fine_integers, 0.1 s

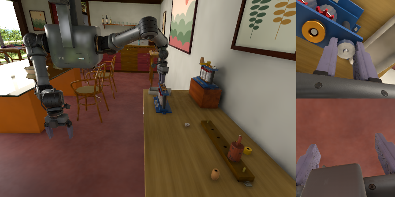R 461 42 784, 0 0 -100, 0 -100 0, 94. L -4 623 956, 0 0 -100, -94 -35 0, 28. Base. Camera 1138 466 1303, -92 4 -40, 3 100 4
46123,4238,78367,-31414,1,-6,9400,-422,62349,95563,-25755,17960,7,2830,0,0,0

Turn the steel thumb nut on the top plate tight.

46118,4218,78351,-31414,2,-3,9400,-421,62350,95563,-22499,21900,3,1618,-5,12,1
